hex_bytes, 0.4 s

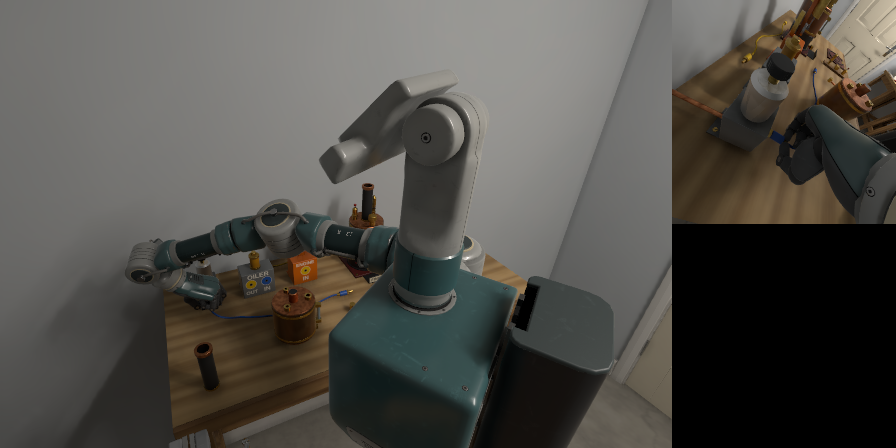R -331 664 732, -4 99 9, 93 0 36, 0, tips 18 42 106, 18 60 109, 7 44 68, -10 40 60, -21 40 54. Base. Camera 701, 0 49 87, 100 0 0

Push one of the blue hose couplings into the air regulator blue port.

82880F80D800800800FFF80580F7F78057EF7EF80080E7D480180B7E97FD80D7E68077FD7FB
